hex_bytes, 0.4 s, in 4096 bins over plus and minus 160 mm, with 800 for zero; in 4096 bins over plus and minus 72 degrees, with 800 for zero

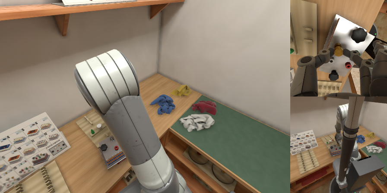R -167 697 451, 5 100 -4, 83 -6 -56, 20, tips 0 -23 175, 30 100 175, 0 20 177, -30 100 175. Base. Head -35 41. Camera 1719, 0 66 75, 100 0 0

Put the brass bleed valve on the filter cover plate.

8008088038057CBBDBF6D800800800800800800800800800800800800800800800800800
